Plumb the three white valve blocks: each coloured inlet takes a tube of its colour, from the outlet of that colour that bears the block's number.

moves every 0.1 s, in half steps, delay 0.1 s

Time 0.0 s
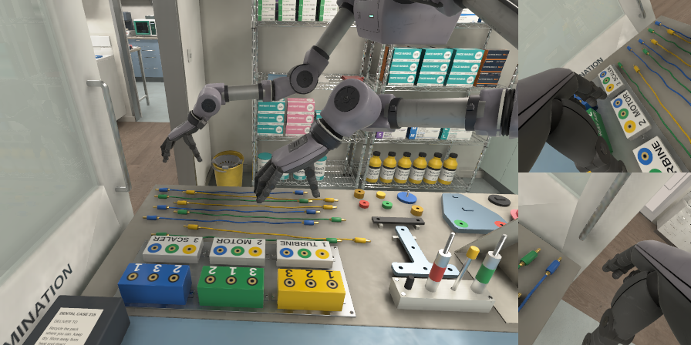C529 R440611480500600500400500505096t515488623i526605624m505606625r484606622l460602603e542550506 L521583384500600500600500495096t515512623i526395624m505394625r484394622l460398603e616519344

hold
Lm500502500
Lm500519499r501511501l500502501
Lm500544485r504542494l505524507
Lm500556462r505563467l511553495
Li500501500m500543456r504552447l512561467
Lm500519468r501524456l508540453
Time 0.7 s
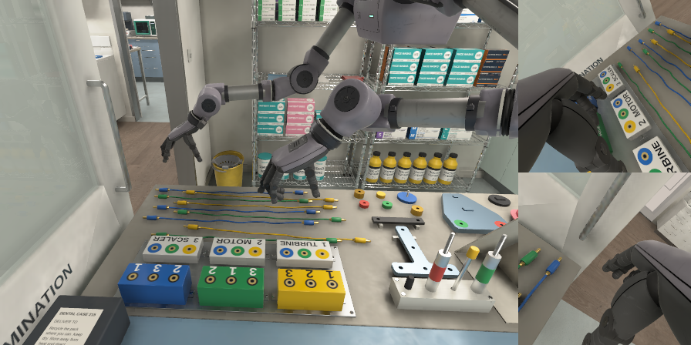C529 R440611480500600500400500505096t515488623i526605624m505606625r484606622l460602603e542550506 L521583384500600500600500495077t515512623i526395624m505447601r488448604l469437607e616519344

Lr500505478l502512464
Li500499500m500501494r500501493l499499484
Lm500500495r500500495l500499494
Rm500498500 Lr500499496
Rm500481499r501490501l500498501
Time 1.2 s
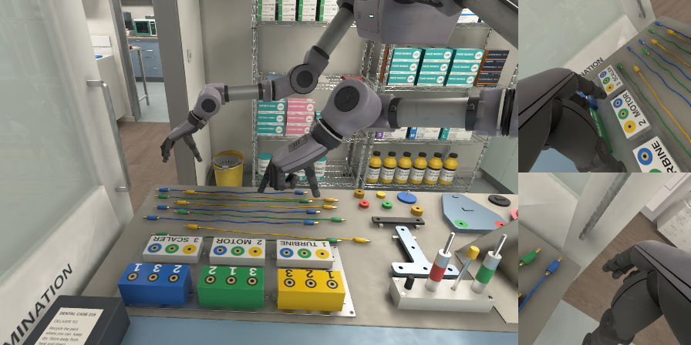C529 R440611480500600500400500505096t515488623i526605624m505606625r484606622l460602603e542550506 L521583384500600500600500495072t515512623i526395624m505457576r489460568l473462561e616519344

Rm500456485r504458494l505476507 Ll500500499
Rm500444462r505436467l511447495
Ri500499500m500457456r504448447l512439467
Rm500481468r501476456l508460453
Rm500495486r500496478l502488464
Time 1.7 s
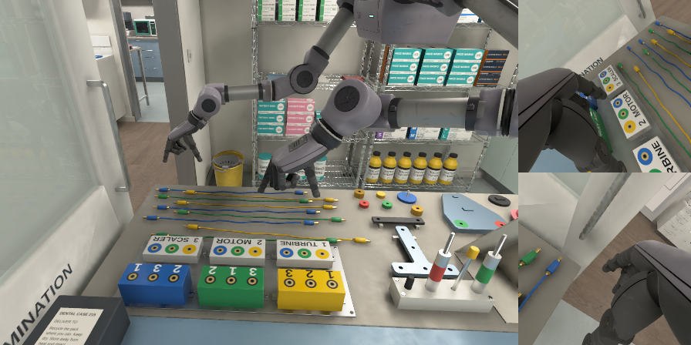C529 R440611480500600500400500505072t515488623i526604625m505545586r489540582l473541588e542550506 L521583384500600500600500495072t515512623i526395625m505456574r489460566l473462560e616519344

Ri500501500m500499493r500499493l499501484
Ri500499500m500500495r500500495l500501494
R499490502500502500500t500503501i499492501
R494472508501506498500t500507501i499488501
R490448515501510496500t500510501i499488500r500500499l500500499
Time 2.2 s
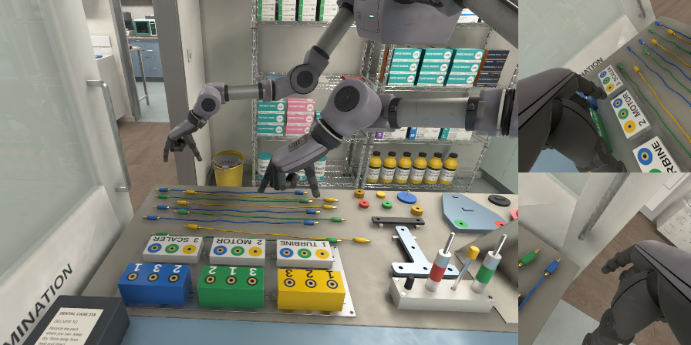C529 R440610481500600500400500506068t515489623i525599625m505544574r489540567l473537560e542550506 L521583384500600500600500495072t515512623i526395625m505456574r489460566l473462560e616519344

R487426522501514496500t500511500i499489500
R490416525500516494500t500510500i499489500
R494416524500518494500t500511500i499489500
R498430521500516494500t500511500i499489500
R500452515501510496500t500512500i499489500
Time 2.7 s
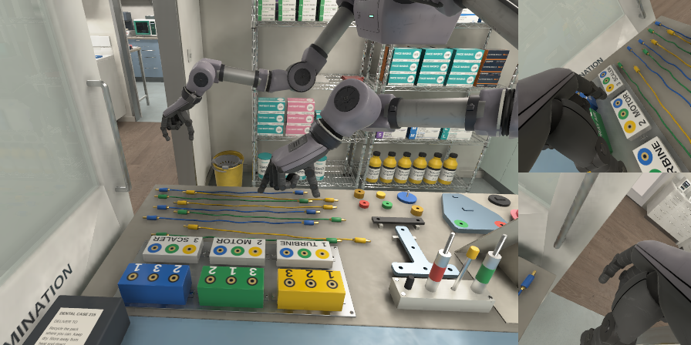C529 R438591486505600500402505519042t515506624i524581625m505544574r489540566l473538560e539548505 L521583384500600500600500495072t515512623i526395625m505456574r489460566l473462560e616519344

R500476508501506498500t500511500i499489500
Rt500510500i499489500
R500498500t500508500i500495500
Rt500508500i500495500
Rt500506500i500499500
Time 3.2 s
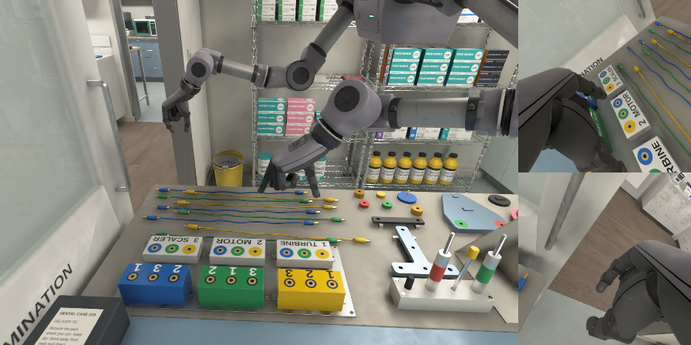C529 R438587488506600500403506523021t515520624i522567626m505544574r489540566l473538560e538547505 L521583384500600500600500495072t515512623i526395625m505456574r489460566l473462560e616519344

Rt501511498i499486496m500500498r500500499l500500499
Rt500499500i500499500m500499500r500501500l500500501
Rt500501500m500500501r500501500l500500501
Rt500504499i500499500m500500501r500501500l500501500 B500497504
Rt502521494i499481493m500500497r500500497l500500498 B499491511
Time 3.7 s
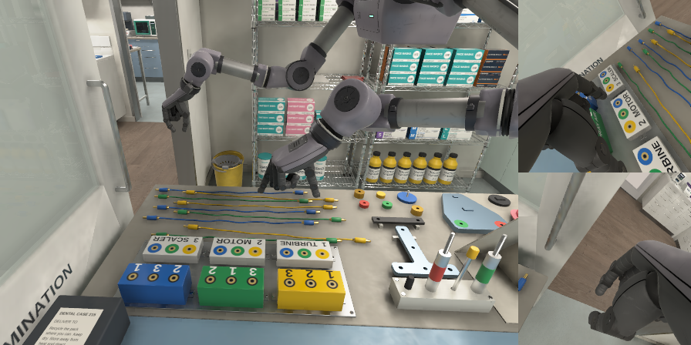C529 R438587488506600500403506523012t515526624i522562625m505543574r489541566l473537560e538547505 L521583384500600500600500495072t515512623i526395625m505456574r489460566l473462560e616519344

Rt499500501i500502501m500500499r500499500l500500499 B499484520
Rt499495502i501508502m500500501 B498477529
Rm500500502l500500501 B498470538
B498463546
B498457554
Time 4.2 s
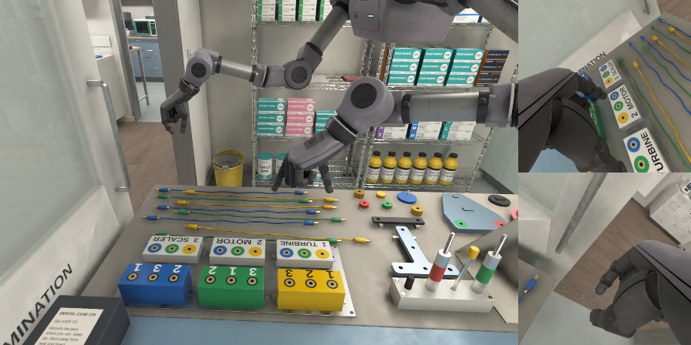C529 R438587483506600501401506513010t515529624i522564625m505543574r489540566l473538559e536547509 L530583387500600500600500505072t515512623i526395625m505456574r489460566l473462560e627519355

B498452560
B498447567
B498444571
B499439578
B499435581
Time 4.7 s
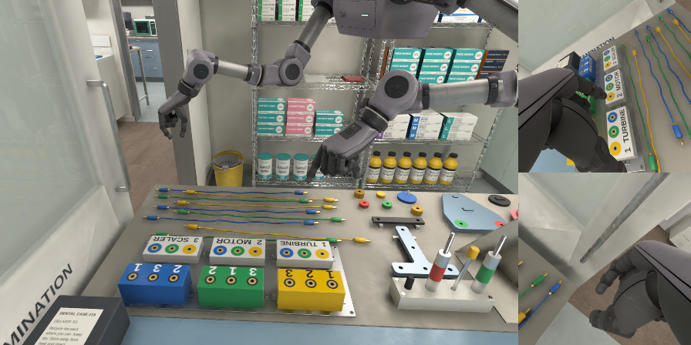C529 R440587473506600503401506490011t515528624i522565625m505543574r489540566l473538559e530547520 L551583401500600500596500527072t515512623i526395625m505456574r489460566l473462560e652519389

B499432585
B499432586
B499431588
B499430588
B499431587
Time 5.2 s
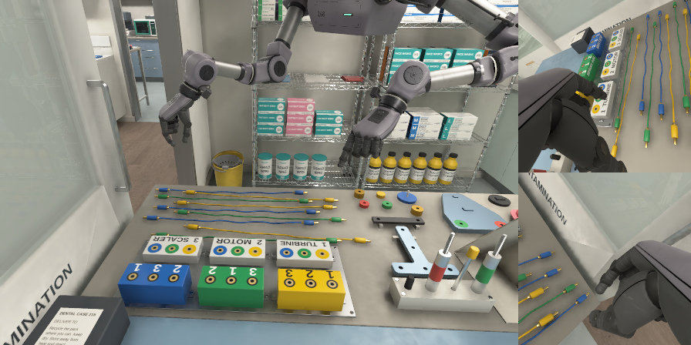C529 R445587460505600504408506461011t515528624i522565625m505543574r489540566l473538559e517547532 L573583426500600500583500555072t515512623i526395625m505456574r489460566l473462560e672519444

B499434584
B499435582
B499437580
B499441575
B498446569
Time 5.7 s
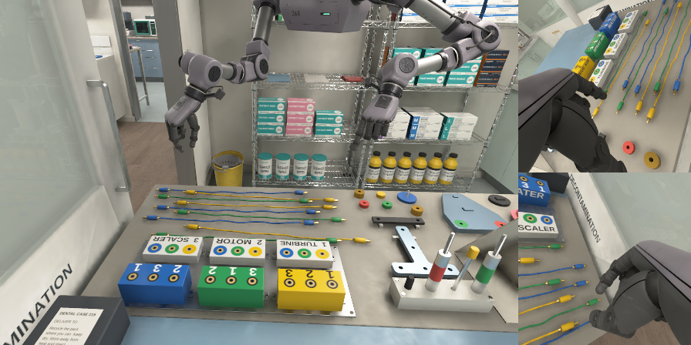C529 R452587452503600506422506438011t515528624i522565625m505543574r489540566l473538559e501547540 L585583452500600500566500575072t515512623i526395625m505456574r489460566l473462560e676519502

B498450563
B498455557
B498461549
B498468540
B498475532
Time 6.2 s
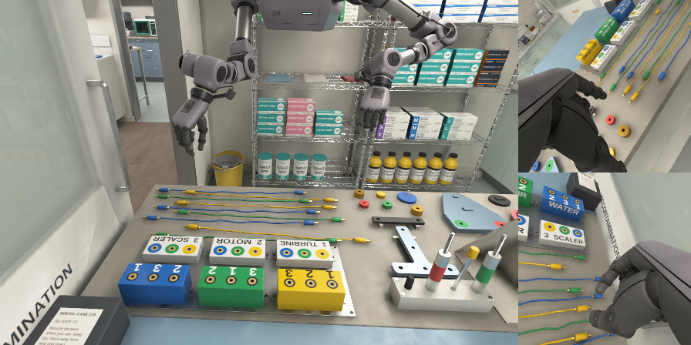C529 R461587445502600506439506421011t515528624i522565625m505543574r489540566l473538559e488547542 L590583476500600500546500589072t515512623i526395625m505456574r489460566l473462560e667519544

B499481524
B499488516
hold
hold
hold
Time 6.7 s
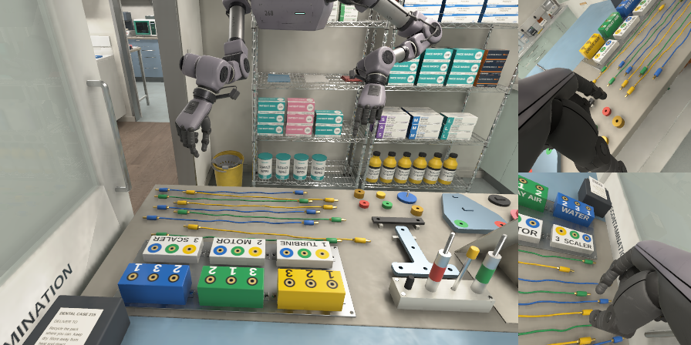C529 R463587444502600506444506418011t515528624i522565625m505543574r489540566l473538559e484547543 L590583483500600500541500591072t515512623i526395625m505456574r489460566l473462560e662519558

hold
hold
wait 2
L502500493
L504500482498496499500
L506502469495494497500
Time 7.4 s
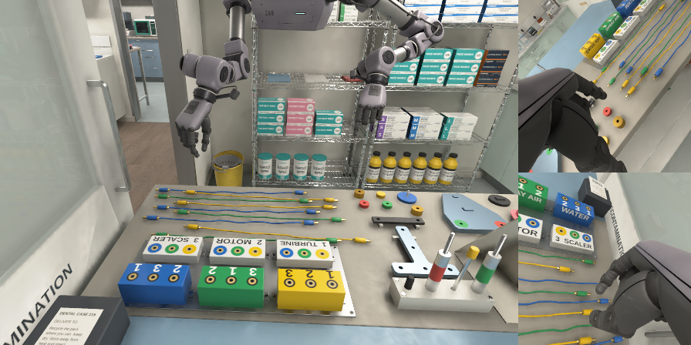C529 R463587444502600506444506418011t515528624i522565625m505543574r489540566l473538559e484547543 L591583482500600500541500591072t515512623i526395625m505456574r489460566l473462560e663519557

L505504459495492497500
L510502445495492495500
L507498436495490495500
L504498431495490497500
L498496424496488499500
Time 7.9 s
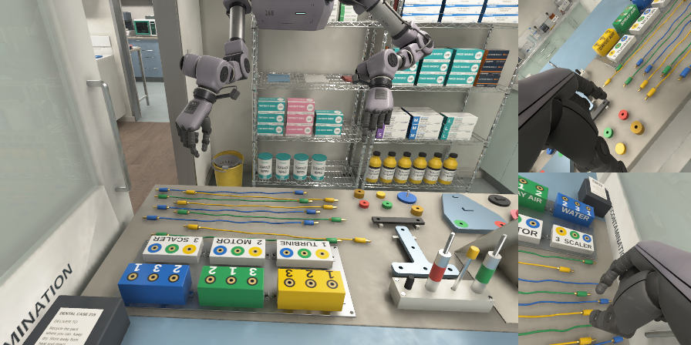C529 R463587444502600506444506418011t515528624i522565625m505543574r489540566l473538559e484547543 L593583469503600496534503594072t515512623i526395625m505456574r489460566l473462560e656530555

L492492419496490501500
L480490420499492502500
L472484419499494504500
L457480418502496508500
L447472419503502510500
